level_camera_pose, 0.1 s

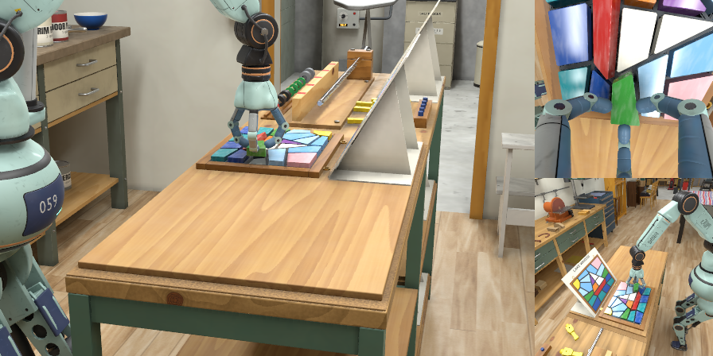R -22 466 1690, 0 100 -1, 80 0 -60, 35, tips 0 -26 133, 23 13 133, -21 13 132. Base. Camera 519, 0 30 95, 100 0 0
R494617672500600499580500440035t500500500i500500500m500500500 B500500500

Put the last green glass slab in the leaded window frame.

R495617672500600501579500439020t500511494i485490490m512493493
